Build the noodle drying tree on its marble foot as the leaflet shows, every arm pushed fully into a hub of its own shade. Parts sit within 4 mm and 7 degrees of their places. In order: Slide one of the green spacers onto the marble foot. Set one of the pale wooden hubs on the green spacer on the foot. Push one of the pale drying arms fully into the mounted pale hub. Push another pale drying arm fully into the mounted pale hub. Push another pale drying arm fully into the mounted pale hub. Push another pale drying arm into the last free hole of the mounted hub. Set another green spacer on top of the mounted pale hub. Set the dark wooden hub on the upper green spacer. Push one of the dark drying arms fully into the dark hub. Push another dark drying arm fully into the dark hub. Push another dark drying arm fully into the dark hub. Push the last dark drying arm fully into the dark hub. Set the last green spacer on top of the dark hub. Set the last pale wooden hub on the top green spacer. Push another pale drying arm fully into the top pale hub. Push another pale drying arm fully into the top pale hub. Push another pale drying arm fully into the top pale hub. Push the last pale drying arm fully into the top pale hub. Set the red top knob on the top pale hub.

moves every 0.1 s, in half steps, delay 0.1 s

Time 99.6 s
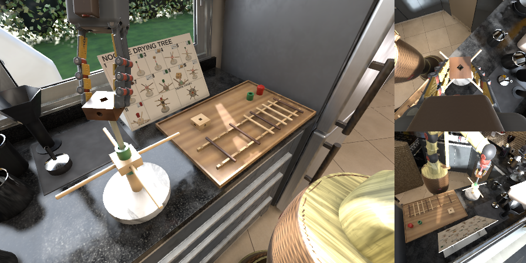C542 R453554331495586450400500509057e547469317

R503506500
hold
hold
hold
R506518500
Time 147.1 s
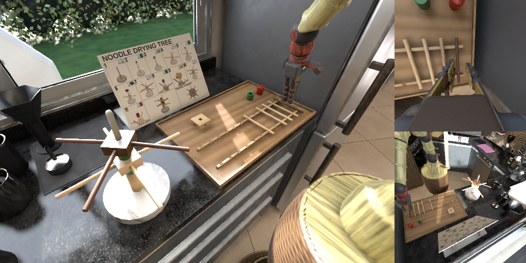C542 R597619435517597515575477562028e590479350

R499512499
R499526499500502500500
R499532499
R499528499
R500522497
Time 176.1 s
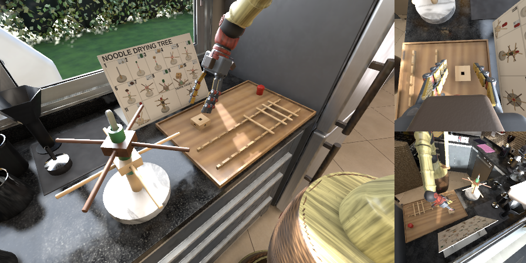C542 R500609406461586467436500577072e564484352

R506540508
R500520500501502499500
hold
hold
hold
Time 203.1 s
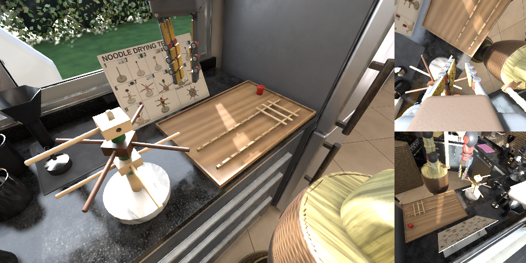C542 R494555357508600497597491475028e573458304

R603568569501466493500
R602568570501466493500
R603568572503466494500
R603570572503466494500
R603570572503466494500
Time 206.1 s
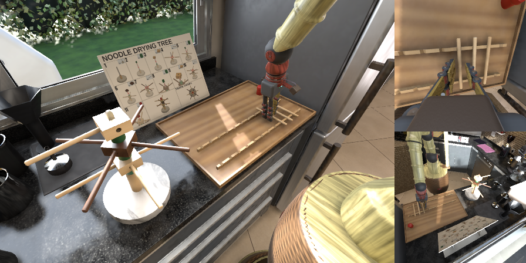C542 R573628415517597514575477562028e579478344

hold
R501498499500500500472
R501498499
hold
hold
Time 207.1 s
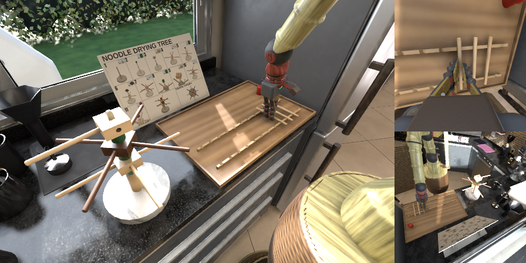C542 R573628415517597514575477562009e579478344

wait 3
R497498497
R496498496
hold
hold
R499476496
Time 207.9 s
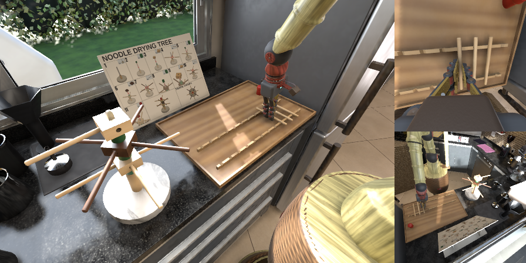C542 R573628415518597514575477562008e578478344

R497450494
R488424486
R477414472
R452418451497500503500
R429432432
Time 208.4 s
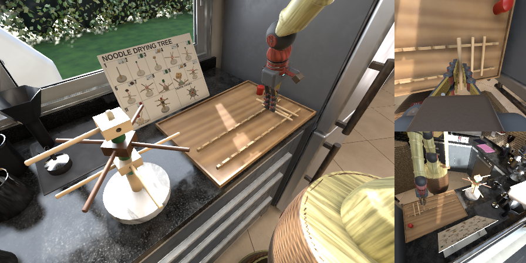C542 R569613411517597515575477562008e580471334

R416442417496502504500
R411444411494502506500
R409446410494500506500
R411446411494500506500
R411446411493500507500
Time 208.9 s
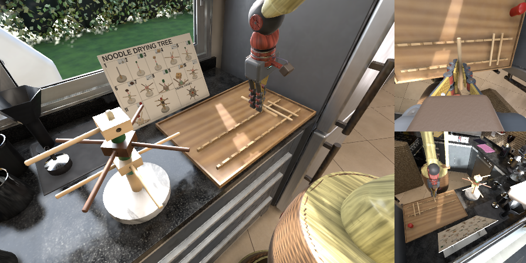C542 R547598389514598513576481562008e579463315

R411446411493500507500
R411446411493500507500
R411444411
R409444410494500506500
R409446410493500507500
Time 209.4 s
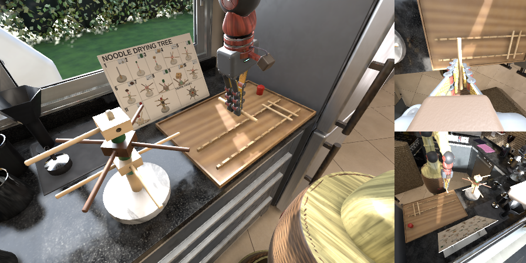C542 R524584366510599510577486563008e582459302

R412448410493500507500
R415450407493502507500
R415452401493502507500
R416458397493500507500
R419464394494500506500
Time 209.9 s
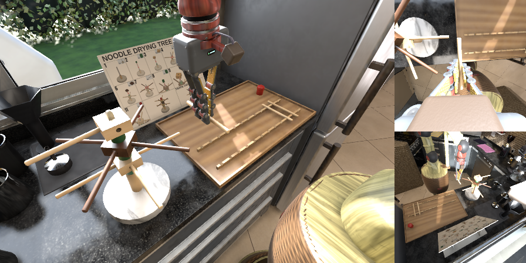C542 R501572341506600506577492563008e582457297

R426472390494500506500
R432480387494500506500
R439488388493500507500
R446492406
R453496430496500504500
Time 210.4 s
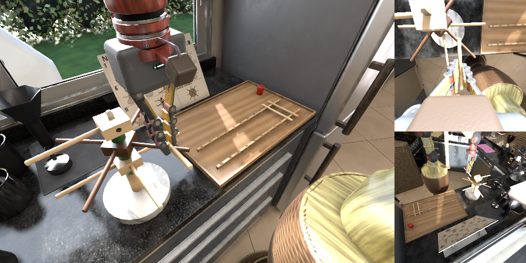C542 R482567312502600503577497563008e577457294

R460498461494500503500
R466500486
R473496508
R480496514
R490496510500500503500
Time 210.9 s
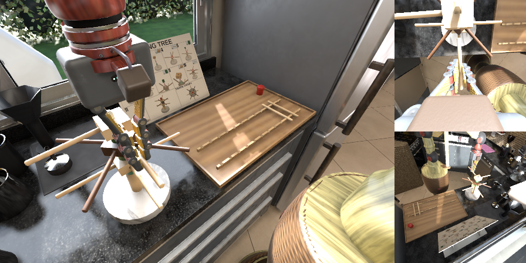C542 R472566307501600500577500563008e570459294

hold
hold
hold
R503498500
hold
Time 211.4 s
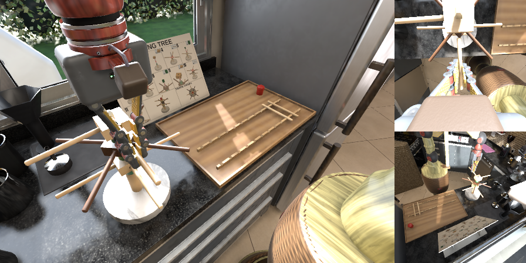C542 R471566307500600500577500563008e569459294

R503498503
R504498501
hold
hold
hold
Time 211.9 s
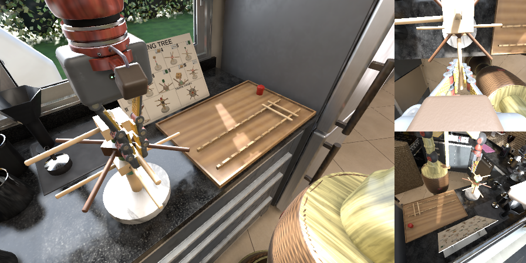C542 R471567308500600500577500563008e568459295

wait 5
R506494500
hold
R504496499
hold
hold
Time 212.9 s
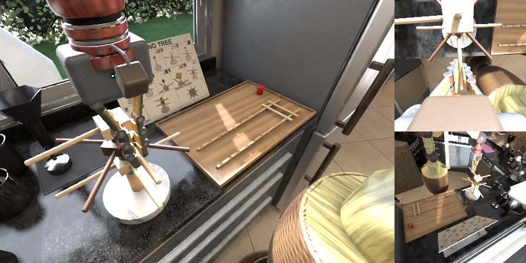C542 R472567308500600500577500563008e569459294

hold
R501496504
R500498508500498500500
R499498510
R497498509
R497496506
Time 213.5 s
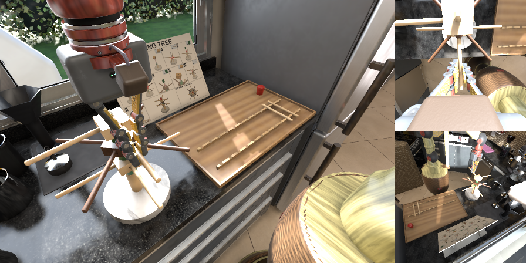C542 R471567309500600500577500564008e568459295

R499496504
R500496506
R500496506
R499496507
R496496507
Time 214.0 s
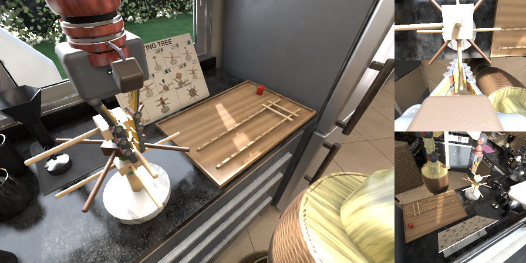C542 R470567311500600500577500564008e567459295

R494498509
R496498507
R499496507
R499496507
R497496506
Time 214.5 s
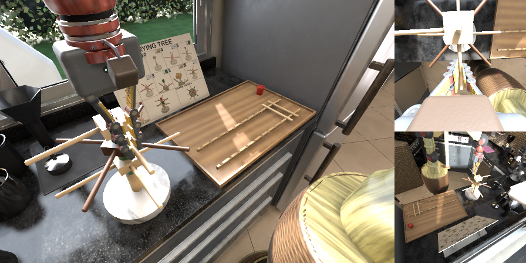C542 R468567313500600500577500564008e565460296

R499496504
hold
hold
hold
R501496501500500500513
hold
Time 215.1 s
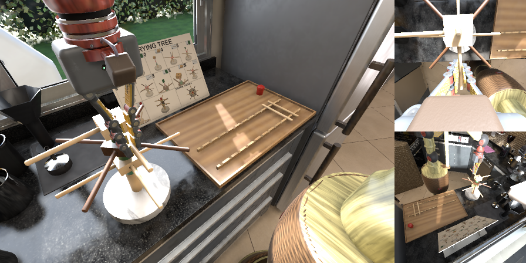C542 R467567314500600500577500564008e564460296

hold
R501498501501500501500
R504498499
hold
hold
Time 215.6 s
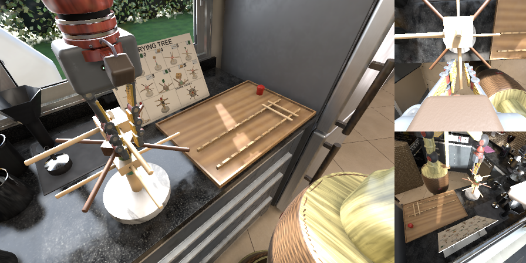C542 R467567314500600500577500564022e564460296

hold
hold
R504474501
R506450503
R513440507
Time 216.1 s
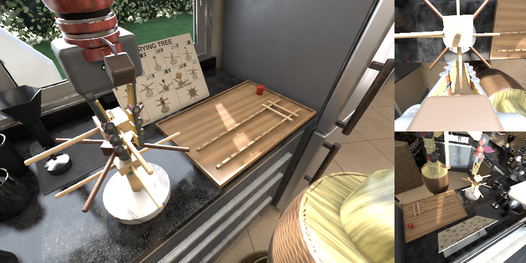C542 R467566314500600500577500564022e564460296

R523452517500500500506
R540480533501500499500
R557510550503500497500
R578532569503500494500
R591540582504500496500
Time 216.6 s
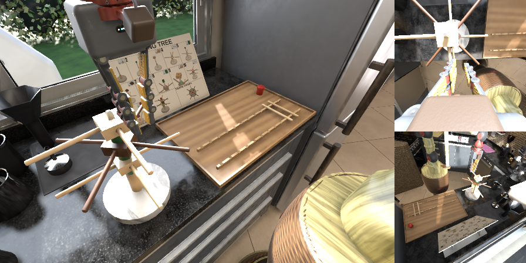C542 R474558321501600501577499564022e572458296

R598544589504500496500
R601544589504500496500
R601544589506500494500
R599544587506500494500
R599546587506500494500
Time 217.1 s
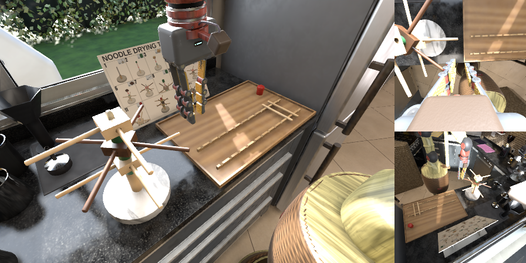C542 R499570344504600503577495564027e580458298

R598546589506500494500
R599546590506502494500
R599546590506502494500
R599546590507500493500
R601546589507500493500
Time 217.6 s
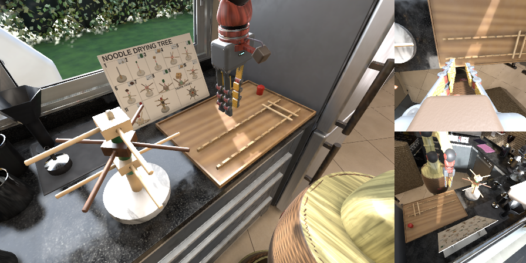C542 R523583367508600506577490563028e582459302

R601546589507500493500
R599544590
R599546590506500494500
R599546590507500493500
R599546590507500493500
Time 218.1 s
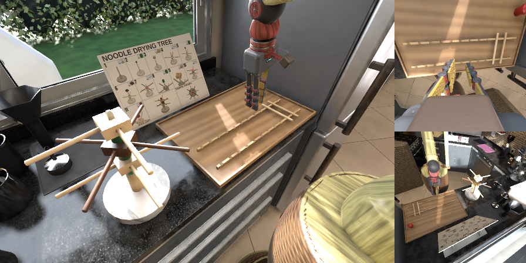C542 R549596391512599509577485563028e581462314

R599546587506500494500
R596546587507500496500
R591546582507500496500
R573546565506500494500
R553548549
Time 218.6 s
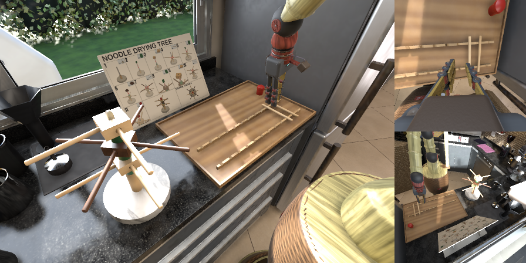C542 R573608414515598512576481562028e583469332

R529546528504500496500
R513538512
R503520503
hold
hold
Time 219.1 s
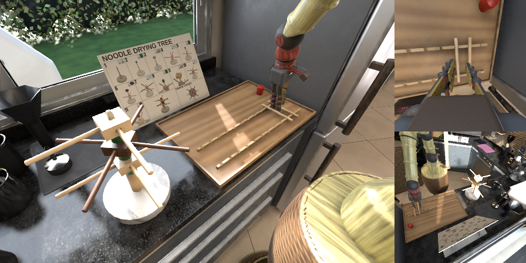C542 R581619422518597514576478561028e583475343

hold
hold
hold
R497498497
hold
R497496497
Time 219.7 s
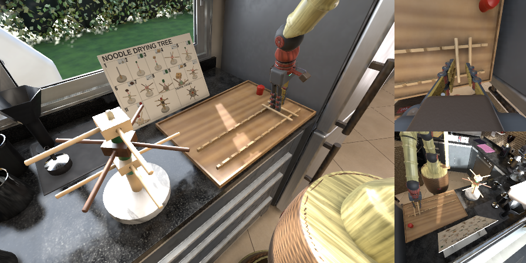C542 R581620422518597514576477561028e583475342

hold
hold
hold
R503518497
R504540499
R503544497500498500500
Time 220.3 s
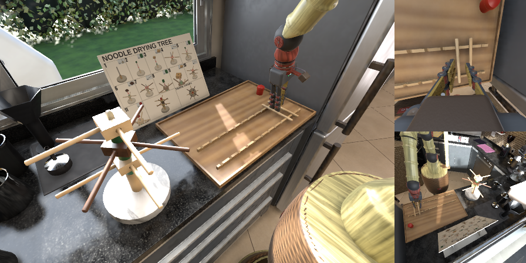C542 R581621422518597514576477561028e583476343

R501530499
R501514496
hold
hold
R500496497501500501472
